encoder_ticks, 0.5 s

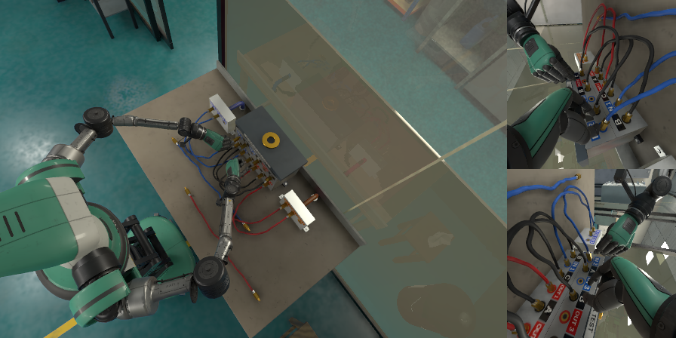R joints 104 27 -124 85 23 -8 18, 647 -16 176, 81 0 -58, 0 100 0, 7, tips 15 31 124, 15 62 125, 6 43 74, -10 40 66, -22 39 59. L joints 68 45 -75 83 84 -23 -79, 660 134 155, 81 2 -59, -2 100 1, 7, tips 15 -31 124, 16 -63 125, 6 -44 75, -10 -40 66, -22 -39 60. Torso joints 336. Base. Camera 321 -361 1354, 28 24 -93, 81 -58 9
3227,2358,641,3015,2311,1961,2251,7,15,31,124,15,62,125,6,43,74,-10,40,66,-22,39,59,2817,2561,1192,2998,3001,1782,1153,7,15,-31,124,16,-63,125,6,-44,75,-10,-40,66,-22,-39,60,336,0,0,2048

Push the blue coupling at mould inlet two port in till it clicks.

3227,2358,641,3015,2311,1961,2251,6,15,31,124,15,62,126,6,43,74,-10,40,66,-21,39,59,2804,2534,1193,2955,3016,1794,1121,7,15,-31,124,16,-63,125,7,-44,74,-10,-40,66,-21,-39,60,336,0,0,2048
